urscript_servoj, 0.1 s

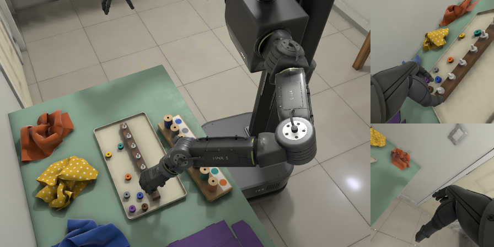R joints -18 127 22 120 90 -47 54, 494 -281 248, 0 0 -100, 100 0 0, 81, tips 13 -10 103, 18 89 104, 3 90 105, -11 90 102, -24 88 86. L joints 102 74 -119 103 67 -39 36, 535 375 60, 0 0 -100, -100 8 0, 25, tips 13 -13 105, 12 -65 106, 6 -36 62, -8 -33 55, -18 -33 50. Torso joints 610. Base. Camera 594 910 1065, -18 -58 -79, -96 29 0
servoj([-0.3190, 2.2171, 0.3824, 2.0869, 1.5788, -0.8161, 0.9424]) # right
rq_move(0) # right
set_thumb([0.013, -0.010, 0.103]) # right
set_index([0.018, 0.089, 0.104]) # right
set_middle([0.003, 0.090, 0.105]) # right
set_ring([-0.011, 0.090, 0.102]) # right
set_little([-0.024, 0.088, 0.086]) # right
servoj([1.7757, 1.2924, -2.0806, 1.7899, 1.1728, -0.6806, 0.6333]) # left
rq_move(177) # left
set_thumb([0.013, -0.013, 0.105]) # left
set_index([0.012, -0.065, 0.106]) # left
set_middle([0.006, -0.036, 0.062]) # left
set_ring([-0.008, -0.033, 0.055]) # left
set_little([-0.018, -0.033, 0.050]) # left
set_torso([0.610])
set_base([0.000, 0.000, 0.0000])

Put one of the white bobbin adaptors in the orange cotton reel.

servoj([-0.3207, 2.2170, 0.3813, 2.0877, 1.5757, -0.8142, 0.9447]) # right
servoj([1.7584, 1.2666, -2.1280, 1.7681, 1.1317, -0.6238, 0.6797]) # left
rq_move(201) # left
set_thumb([0.013, -0.018, 0.105]) # left
set_index([0.012, -0.058, 0.106]) # left
set_little([-0.018, -0.033, 0.049]) # left
set_torso([0.611])
